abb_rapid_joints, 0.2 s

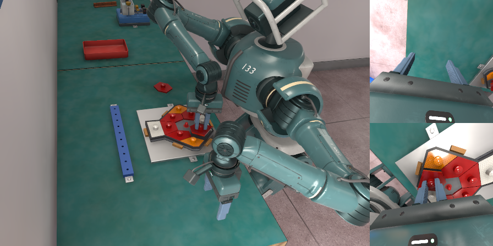R joints 115 2 -99 117 -70 73 -146, 249 56 63, -1 -1 -100, 97 -25 -1, 18. L joints 107 87 -89 121 -80 105 36, 330 387 110, 0 0 -100, 2 -100 0, 80. Torso joints 253. Base. Camera 588 813 762, -26 -72 -64, -96 28 8
T_ROB_R: MoveAbsJ [115.1,1.6,-98.9,116.9,-69.6,72.5,-145.7], vmax, fine, tool0;
T_ROB_R: g_MoveTo 18.3;
T_ROB_L: MoveAbsJ [106.9,87.3,-89.0,121.4,-79.8,104.9,36.4], vmax, fine, tool0;
T_ROB_L: g_MoveTo 79.6;
Set_torso [252.6];
Set_base [0.0,0.0,0.0];

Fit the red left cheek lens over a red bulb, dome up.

T_ROB_R: MoveAbsJ [114.4,1.6,-100.1,117.7,-71.3,71.3,-144.8], vmax, fine, tool0;
T_ROB_R: g_MoveTo 0.3;
